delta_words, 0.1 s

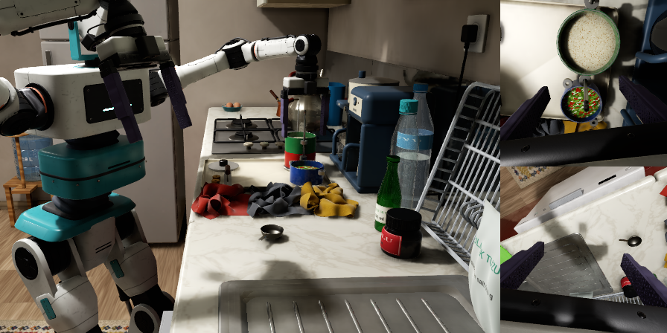R -162 175 820, 32 93 -19, 50 0 87, 128. L 166 304 1371, 0 100 0, 96 0 27, 115. Base. Camera 446, 0 29 96, 100 0 0

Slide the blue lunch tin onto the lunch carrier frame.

R right 0 L right 1 down 3 near 25 ccw 6 open 3 B500500500
